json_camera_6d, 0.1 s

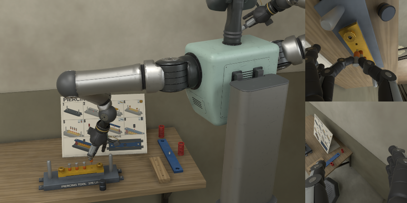R 419 -350 1964, -63 37 68, 51 -46 72, 126, tips 0 -75 145, 23 74 147, 0 74 147, -23 74 147. L -268 241 1875, -35 81 47, -29 38 -88, 6, tips 0 13 144, 23 -78 145, 0 -11 146, -23 -78 145. Base. Camera 1106, 1 -91 -41
{"right": {"position": [0.419, -0.350, 1.964], "rotation": [-0.582, -0.806, -0.108, 0.509, -0.465, 0.725], "gripper": 0.126, "thumb": [0.000, -0.075, 0.145], "index": [0.023, 0.074, 0.147], "middle": [0.000, 0.074, 0.147], "ring": [-0.023, 0.074, 0.147]}, "left": {"position": [-0.268, 0.241, 1.875], "rotation": [0.894, 0.438, -0.100, -0.286, 0.384, -0.878], "gripper": 0.006, "thumb": [0.000, 0.013, 0.144], "index": [0.023, -0.078, 0.145], "middle": [0.000, -0.011, 0.146], "ring": [-0.023, -0.078, 0.145]}, "base": [0.000, 0.000, 0.000]}

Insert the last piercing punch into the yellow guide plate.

{"right": {"position": [0.419, -0.350, 1.964], "rotation": [-0.581, -0.806, -0.109, 0.509, -0.465, 0.724], "gripper": 0.126, "thumb": [0.000, -0.075, 0.145], "index": [0.023, 0.074, 0.147], "middle": [0.000, 0.074, 0.147], "ring": [-0.023, 0.074, 0.147]}, "left": {"position": [-0.268, 0.250, 1.878], "rotation": [0.895, 0.437, -0.091, -0.278, 0.386, -0.880], "gripper": 0.000, "thumb": [0.000, -0.016, 0.126], "index": [0.023, -0.078, 0.145], "middle": [0.000, 0.034, 0.112], "ring": [-0.023, -0.078, 0.145]}, "base": [0.000, 0.000, 0.000]}
